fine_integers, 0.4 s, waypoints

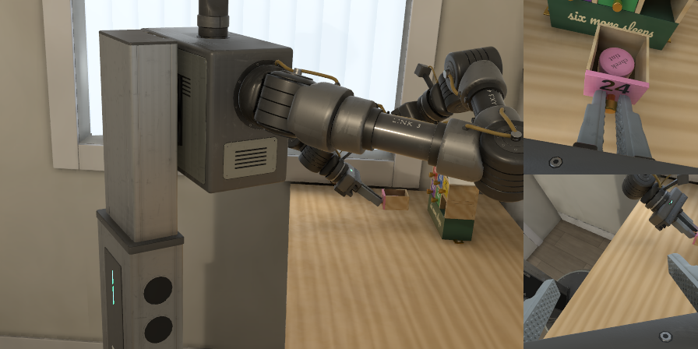R 392 -176 329, -10 78 -62, 99 12 -1, 110. L 584 55 64, 67 -49 -55, -59 -81 0, 12. Base. Camera -557 -1207 693, 49 81 -32, 86 -51 4
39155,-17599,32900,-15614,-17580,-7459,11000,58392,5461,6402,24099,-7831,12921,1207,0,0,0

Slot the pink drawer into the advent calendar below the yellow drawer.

39188,-17630,32882,-15613,-17579,-7460,11000,58356,1836,7999,24085,-7666,13141,9,3,0,-3
